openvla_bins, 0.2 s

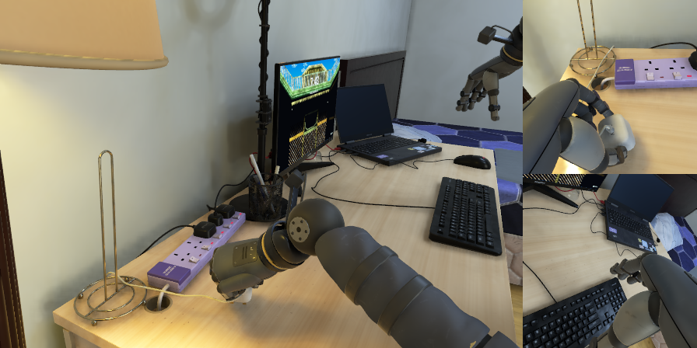R 516 -151 916, -2 94 34, -16 -34 93, 96, tips 15 -12 123, 21 106 124, 4 106 125, -13 107 122, -28 104 102. L -39 181 647, -2 66 75, 100 3 1, 24, tips 14 -20 125, 16 -73 126, 6 -44 64, -10 -42 57, -21 -42 51. Camera 452, 2 -94 -34

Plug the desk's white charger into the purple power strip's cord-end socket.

128 128 128 128 128 128 255 128 128 128 128 128 128 128 128 128 128 128 128 128 128 128 121 114 132 127 102 121 23 128 128 128 128 128 128 128 127 127 128 128 128 128 128 128
